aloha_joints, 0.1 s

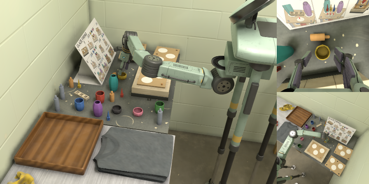R joints -13 100 95 80 89 81 -59, 802 -284 66, 20 -4 -98, -17 -99 0, 69. Torso joints 619. Base. Camera 427 1415 1158, 13 -80 -59, -98 -18 3
[-0.220, 1.749, 1.653, 1.405, 1.558, 1.407, -1.022, 0.57, 0.619, 0.000, 0.000, 0.000]

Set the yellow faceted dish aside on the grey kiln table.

[-0.220, 1.745, 1.656, 1.405, 1.561, 1.404, -1.023, 0.57, 0.618, 0.000, 0.000, 0.000]
